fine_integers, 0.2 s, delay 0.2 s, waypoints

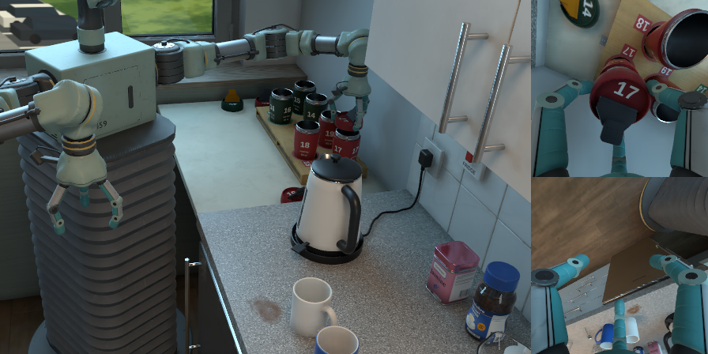R 437 -299 1126, 0 0 -100, 0 100 0, 96, tips 0 -57 147, 48 28 147, -48 28 147. L 394 651 1031, 0 0 -100, -90 -43 0, 78, tips 0 50 146, 42 -25 146, -37 -22 146. Base. Camera 1341 -819 1827, -56 65 -51, 73 68 6
43651,-29881,112584,-1,-31395,-2,9625,0,-5658,14695,4835,2809,14667,-4830,2809,14667,39437,65076,103139,-26520,16831,71,7822,0,4956,14623,4196,-2494,14630,-3664,-2244,14596,0,0,0

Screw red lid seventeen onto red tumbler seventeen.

43661,-29860,112581,0,-31404,-20,9676,0,-5642,14696,4858,2833,14666,-4859,2833,14666,39503,65045,101366,-26522,16933,-19,6399,0,1880,13859,396,-94,13230,-264,-44,13096,12,-8,-7
